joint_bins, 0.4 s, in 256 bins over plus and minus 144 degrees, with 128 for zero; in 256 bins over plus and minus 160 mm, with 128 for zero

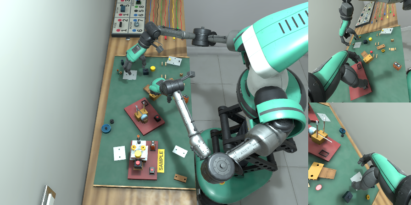R joints 65 36 -32 92 57 -86 3, 608 -183 123, 0 0 -100, 87 49 0, 63, tips 15 8 125, 24 86 125, 6 85 125, -10 40 66, -22 39 59. L joints 97 41 -75 109 89 -66 17, 473 -1 157, -8 -6 -99, -59 81 0, 66, tips 15 -6 125, 24 -87 125, 6 -87 125, -10 -40 66, -21 -39 60. Torso joints 218. Base. Camera 497 733 1157, 1 -57 -82, -100 -2 0

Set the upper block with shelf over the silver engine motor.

128 128 128 128 128 128 128 168 128 128 128 128 128 128 128 128 128 128 128 128 128 128 128 125 120 130 117 138 124 100 176 128 128 128 128 128 128 128 128 128 128 128 128 128 128 128 128 128 128 128
